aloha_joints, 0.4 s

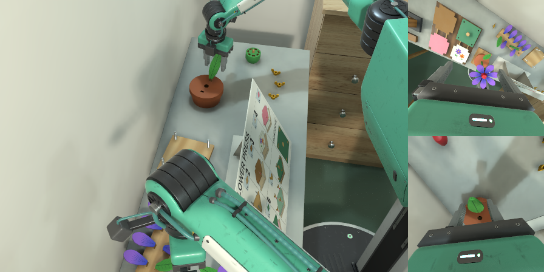R joints 85 89 -113 98 -96 64 -44, 423 -618 106, -2 -3 -100, -82 57 0, 52. L joints 114 44 -98 94 108 -97 50, 600 241 463, 0 0 -100, 0 -100 0, 110. Torso joints 719. Base. Camera 614 553 1143, -8 -63 -77, -99 13 0
[1.989, 0.763, -1.711, 1.643, 1.881, -1.700, 0.879, 1.00, 1.479, 1.546, -1.965, 1.706, -1.675, 1.113, -0.770, 0.48, 0.719, 0.000, 0.000, 0.000]

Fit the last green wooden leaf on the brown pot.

[1.989, 0.763, -1.711, 1.642, 1.881, -1.700, 0.878, 1.00, 1.509, 1.572, -1.916, 1.756, -1.677, 1.196, -0.726, 0.48, 0.719, 0.000, 0.000, 0.000]
